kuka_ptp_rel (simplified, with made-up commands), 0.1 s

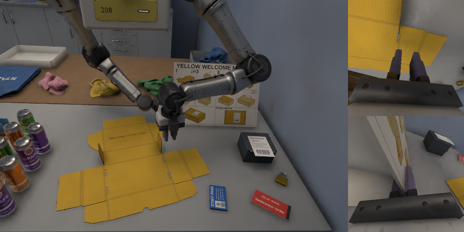R joints -32 -7 -43 77 96 -32 15, 55 221 66, 21 97 -15, 86 -11 50, 3. L joints 32 40 -81 119 38 -86 89, 296 139 122, 0 0 -100, -19 98 0, 20. Torso joints 543. Base. Camera 907 42 664, -80 14 -59, 14 99 6

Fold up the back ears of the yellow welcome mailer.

R: PTP_REL {A1 2.37, A2 -0.06, A3 -1.41, A4 -1.09, A5 0.62, A6 0.89, A7 1.32}
R: GRIP(0.0)
L: PTP_REL {A1 0.35, A2 0.17, A3 0.26, A4 -0.24, A5 0.51, A6 0.09, A7 -0.45}
